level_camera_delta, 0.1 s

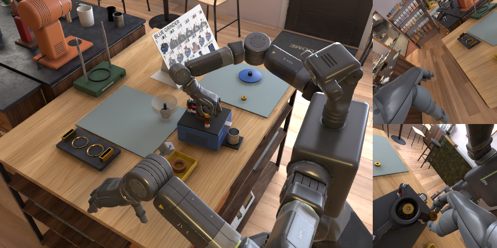R 63 957 1095, 0 100 0, 99 0 -14, 27, tips 15 26 124, 24 67 125, 6 68 125, -10 40 66, -22 40 59. L -170 734 497, 0 100 0, 90 0 -44, 96, tips 15 12 123, 21 -106 124, 4 -106 125, -13 -107 122, -28 -104 102. Base. Camera 1142, -2 68 73, 100 2 0

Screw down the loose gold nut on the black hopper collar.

R500499499500501500492t500503500i500499500m500499500r500500500l500500500 L500500500 B500500500
